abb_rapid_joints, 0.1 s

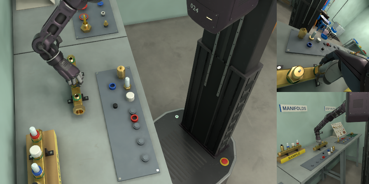R joints 66 38 -120 37 -29 72 44, 455 -294 82, 0 0 -100, -40 92 0, 28, tips 13 19 104, 20 59 106, 5 59 106, -8 34 55, -18 33 50. Torso joints 850. Base. Camera 786 498 1123, -38 -46 -80, -77 63 0
MoveAbsJ [66.1,37.6,-119.7,36.9,-29.5,72.2,43.7], vmax, fine, tool0;
g_MoveTo 27.6;
Set_thumb [13.0,18.9,104.4];
Set_index [19.6,59.0,105.9];
Set_middle [5.4,59.2,106.0];
Set_ring [-8.2,33.7,55.4];
Set_little [-18.1,32.9,49.9];
Set_torso [850.0];
Set_base [0.0,0.0,0.0];

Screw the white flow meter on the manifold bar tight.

MoveAbsJ [66.2,38.3,-119.6,38.0,-29.2,71.3,44.7], vmax, fine, tool0;
g_MoveTo 11.6;
Set_thumb [13.0,22.2,104.4];
Set_index [19.5,55.7,105.7];
Set_middle [5.4,57.6,105.0];
Set_ring [-8.2,33.8,54.9];
Set_little [-18.0,33.0,49.5];
